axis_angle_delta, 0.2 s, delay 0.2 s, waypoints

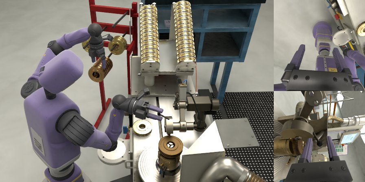R 321 -331 252, 35 -94 -1, 0 -1 100, 34. L 378 112 263, 0 0 -100, 0 -100 0, 68. Camera -289 -806 1027, 54 53 -65, 70 -72 -1

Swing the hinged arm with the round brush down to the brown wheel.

right position: -0.3 1.1 0.0; rotation: -0.86 -0.27 -0.44 0.8; gripper: 6.8
left position: 0.0 0.0 0.0; rotation: -0.12 -0.99 -0.10 0.1
